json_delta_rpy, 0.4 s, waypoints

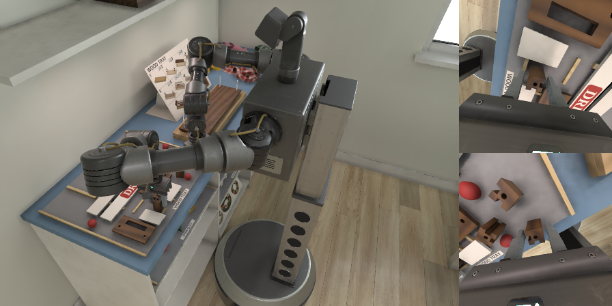R 353 56 48, 0 0 -100, -37 -93 0, 44. L 393 310 47, 0 0 -100, 99 12 0, 44. Base. Camera -106 885 948, 27 -69 -67, -92 -38 3

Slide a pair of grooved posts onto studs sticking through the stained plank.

{"right": {"position": {"x": 0.1, "y": 0.2, "z": -0.4}, "grip": 0.00}, "left": {"position": {"x": -0.1, "y": -0.9, "z": -0.1}, "grip": 0.01}, "base": {"forward": -0.1, "left": 0.0, "turn_left": 0.0}}
